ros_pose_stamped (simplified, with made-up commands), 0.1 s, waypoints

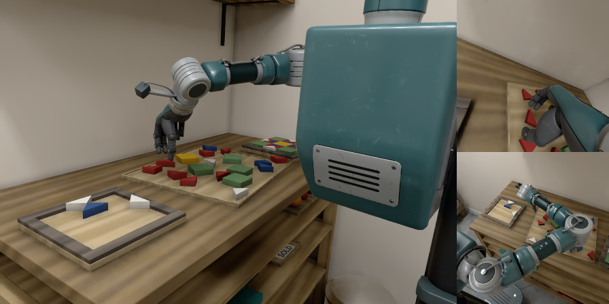R 571 -42 96, 3 -1 -100, 95 -32 3, 44, tips 15 17 124, 24 76 126, 6 76 125, -10 40 66, -21 39 60. Base. Camera -108 495 330, 64 -73 -26, -74 -67 5
pose: {position: {x: 0.5711, y: -0.0420, z: 0.0956}, orientation: {x: 0.812, y: 0.584, z: 0.009, w: 0.014}}
gripper: {position: 0.0439}
thumb: {thumb_x: 0.0151, thumb_y: 0.0174, thumb_z: 0.1242}
index: {index_x: 0.0240, index_y: 0.0762, index_z: 0.1256}
middle: {middle_x: 0.0062, middle_y: 0.0765, middle_z: 0.1254}
ring: {ring_x: -0.0100, ring_y: 0.0399, ring_z: 0.0659}
little: {little_x: -0.0215, little_y: 0.0391, little_z: 0.0595}
base: {forward: 0.0000, left: 0.0000, turn_left: 0.000}

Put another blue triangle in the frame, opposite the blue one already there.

pose: {position: {x: 0.6144, y: -0.1213, z: 0.0974}, orientation: {x: 0.807, y: 0.590, z: 0.009, w: 0.017}}
gripper: {position: 0.0436}
thumb: {thumb_x: 0.0152, thumb_y: 0.0168, thumb_z: 0.1242}
index: {index_x: 0.0240, index_y: 0.0762, index_z: 0.1255}
middle: {middle_x: 0.0062, middle_y: 0.0760, middle_z: 0.1253}
ring: {ring_x: -0.0100, ring_y: 0.0398, ring_z: 0.0658}
little: {little_x: -0.0212, little_y: 0.0391, little_z: 0.0590}
base: {forward: 0.0000, left: 0.0001, turn_left: 0.000}
